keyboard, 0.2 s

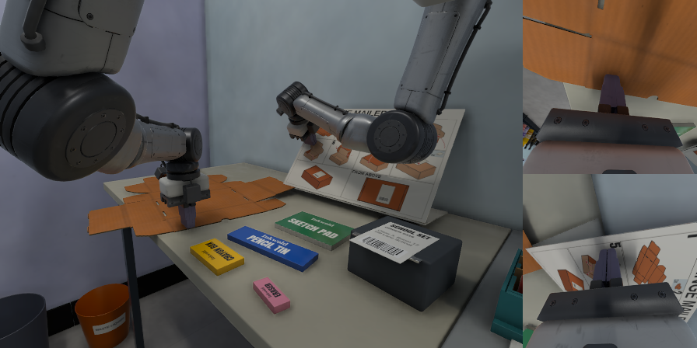R 161 93 880, 41 73 55, 58 -67 46, 0. L -165 244 567, 2 100 3, 80 -3 60, 0. Base. Camera 260, 0 23 97, 100 -1 0

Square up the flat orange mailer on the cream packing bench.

R> z5 L> z5
